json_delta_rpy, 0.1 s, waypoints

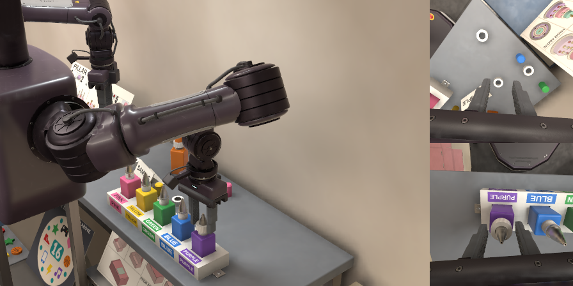R 381 -151 113, 0 -1 -100, -11 99 0, 42. L 467 420 187, 0 0 -100, 79 61 0, 34. Base. Camera -328 -1072 920, 56 69 -46, 78 -63 0

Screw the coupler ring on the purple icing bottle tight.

{"right": {"position": {"x": 0.7, "y": -0.3, "z": -0.4}, "rotation": {"roll": 0.3, "pitch": -0.1, "yaw": 39.1}}, "left": {"position": {"x": 0.3, "y": -0.3, "z": 0.4}, "rotation": {"roll": -0.5, "pitch": -0.2, "yaw": 0.2}}, "base": {"forward": 0.0, "left": -0.1, "turn_left": 0.0}}
